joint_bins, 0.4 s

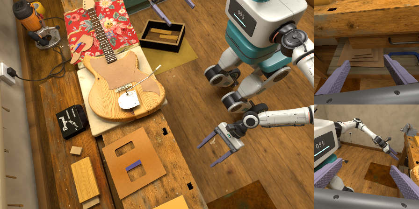R joints 75 45 -37 90 -42 91 -40, 404 -105 418, -27 89 -37, 96 25 -9, 128. L joints 70 86 -89 113 -150 37 68, 556 462 108, 80 11 -59, 14 -99 0, 90. Torso joints 199. Camera 733 645 1124, -6 -46 -88, -91 38 -13

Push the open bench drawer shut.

done
